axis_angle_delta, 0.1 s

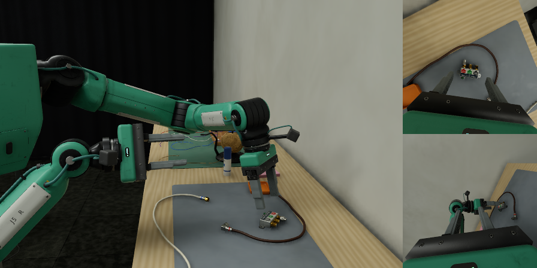R 501 264 218, 58 82 -1, 34 -25 -90, 41. L 595 473 65, 26 3 -97, 13 -99 1, 78. Camera 991 -254 441, -62 74 -26, 77 64 0

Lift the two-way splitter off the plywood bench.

right position: 0.0 0.0 0.0
left position: 0.0 0.0 -0.1; gripper: 7.5
